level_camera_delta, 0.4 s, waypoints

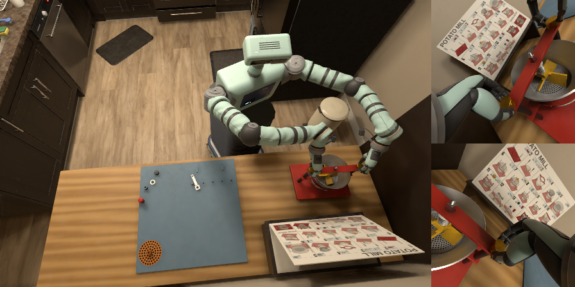R 426 998 335, 0 100 0, 0 0 -100, 20, tips 13 22 104, 18 56 106, 3 54 105. L 651 998 352, 0 100 0, 27 0 96, 20, tips 12 -23 104, 18 -56 105, 4 -55 105. Base. Camera 1207, -1 90 43, 100 1 0

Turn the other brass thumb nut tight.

R501501500500489500504t500498500i500503500m500502500 L500500500500533500485t502485496i499510497m500503499 B500500500
